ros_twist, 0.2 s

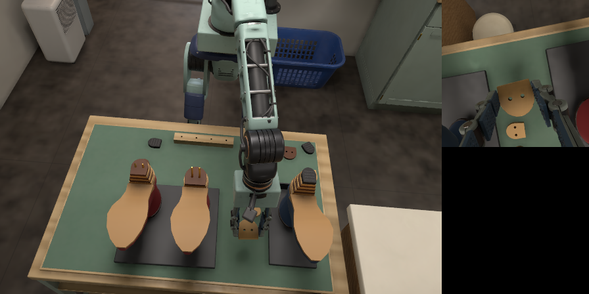R 728 91 142, 19 2 -98, 8 -100 0, 51. Base. Camera 1050 5 932, -58 0 -82, -7 100 5

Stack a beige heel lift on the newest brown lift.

twist: {linear: {x: -0.114, y: -0.068, z: 0.241}, angular: {x: -0.02, y: 0.01, z: -0.19}}
gripper: {position: 0.040}
cmd_vel: {linear: {x: 0.000, y: 0.000}, angular: {z: 0.00}}
